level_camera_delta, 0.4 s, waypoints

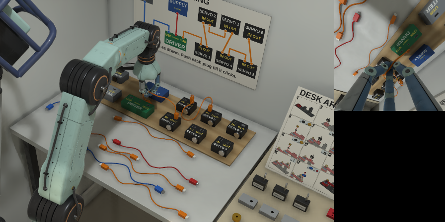R -17 1002 1306, 4 99 10, 42 -11 90, 0, tips 0 -5 149, 5 5 150, -6 4 149. Base. Camera 1152, 3 64 77, 100 -5 0

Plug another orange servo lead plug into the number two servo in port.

R483528464498473497512t500516491i480487486m518489488
